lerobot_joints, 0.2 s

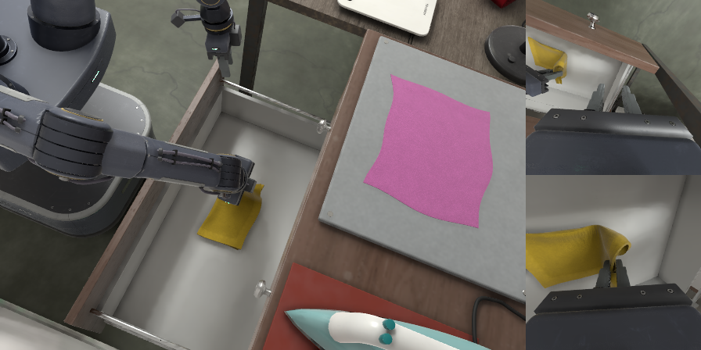R joints 0 77 12 65 -18 32 17, 609 -3 448, 12 38 -92, -2 93 38, 10. L joints -46 42 -56 112 28 31 -8, 467 197 625, 21 -1 -98, -25 97 -6, 32. Torso joints 232. Camera 697 -427 1408, -5 44 -90, 93 36 12
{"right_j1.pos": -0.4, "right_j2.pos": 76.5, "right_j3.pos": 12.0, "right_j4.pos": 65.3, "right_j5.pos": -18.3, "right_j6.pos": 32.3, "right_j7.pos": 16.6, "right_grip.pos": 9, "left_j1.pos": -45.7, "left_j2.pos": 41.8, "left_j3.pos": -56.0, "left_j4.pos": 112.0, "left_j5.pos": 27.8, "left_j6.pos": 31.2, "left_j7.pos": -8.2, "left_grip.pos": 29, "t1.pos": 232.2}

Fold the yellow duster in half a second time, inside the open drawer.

{"right_j1.pos": 9.8, "right_j2.pos": 75.5, "right_j3.pos": 20.6, "right_j4.pos": 67.5, "right_j5.pos": -15.9, "right_j6.pos": 32.5, "right_j7.pos": 7.0, "right_grip.pos": 0, "left_j1.pos": -45.7, "left_j2.pos": 41.9, "left_j3.pos": -56.0, "left_j4.pos": 112.1, "left_j5.pos": 27.8, "left_j6.pos": 31.1, "left_j7.pos": -8.2, "left_grip.pos": 29, "t1.pos": 232.3}
